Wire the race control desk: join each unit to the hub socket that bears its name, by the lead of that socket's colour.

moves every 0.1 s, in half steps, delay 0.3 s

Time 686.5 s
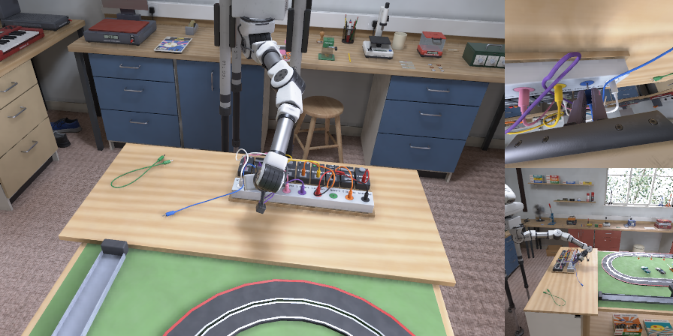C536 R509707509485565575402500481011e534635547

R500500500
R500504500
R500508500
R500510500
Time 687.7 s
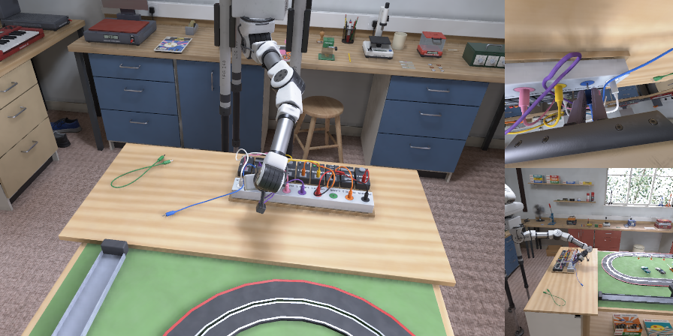C536 R509707509485565575402500481011e534635547

R500492500
R500500500
R501504498
R500508500
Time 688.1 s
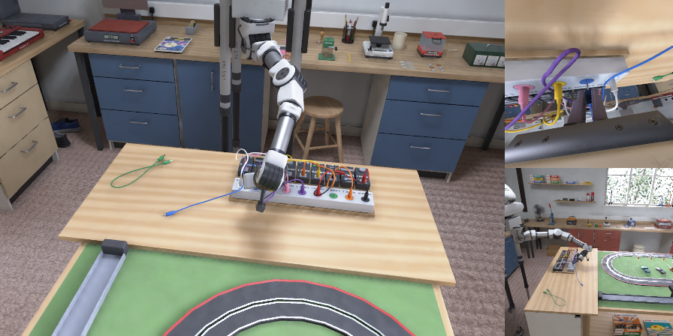C536 R509705509486566574402500481011e536633548

R500510500
R500512500
R500512500
R500512500
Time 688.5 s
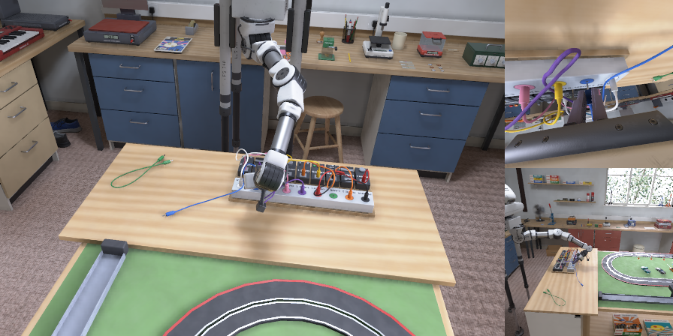C536 R509706509486565574402500481011e535634547

hold
hold
R500504500
R500496500
